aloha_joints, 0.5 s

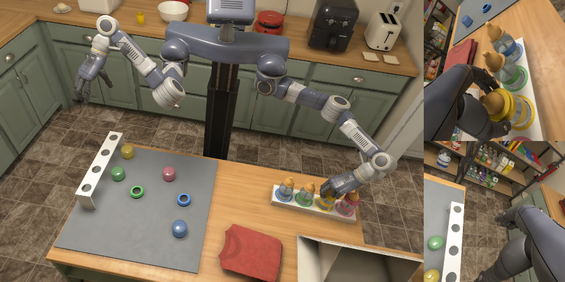R joints -8 108 46 96 -77 -115 -57, 401 -414 404, 0 0 -100, 91 -42 0, 96, tips 15 -12 123, 21 106 124, 4 106 125, -13 107 122, -28 104 102. L joints 71 85 -82 39 117 -99 -102, 449 525 122, 1 0 -100, -29 96 -1, 52, tips 17 -12 124, 24 -80 125, 6 -79 125, -10 -43 56, -22 -41 51. Torso joints 612. Base. Camera 1198 104 1113, -68 -7 -73, -17 98 7
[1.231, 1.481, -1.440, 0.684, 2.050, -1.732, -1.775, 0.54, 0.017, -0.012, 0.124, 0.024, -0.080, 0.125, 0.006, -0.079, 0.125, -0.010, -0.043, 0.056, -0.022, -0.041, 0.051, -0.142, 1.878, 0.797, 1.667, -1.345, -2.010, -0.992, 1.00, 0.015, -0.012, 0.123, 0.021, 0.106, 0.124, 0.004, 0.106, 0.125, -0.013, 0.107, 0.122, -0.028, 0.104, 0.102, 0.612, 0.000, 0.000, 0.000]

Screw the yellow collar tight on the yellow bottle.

[1.377, 1.452, -1.422, 0.907, 2.028, -1.532, -1.448, 0.67, 0.016, -0.006, 0.124, 0.024, -0.086, 0.125, 0.006, -0.086, 0.125, -0.010, -0.042, 0.057, -0.022, -0.040, 0.054, -0.141, 1.879, 0.796, 1.670, -1.346, -2.012, -0.996, 1.00, 0.015, -0.012, 0.123, 0.021, 0.106, 0.124, 0.004, 0.106, 0.125, -0.013, 0.107, 0.122, -0.028, 0.104, 0.102, 0.612, 0.000, 0.000, 0.000]
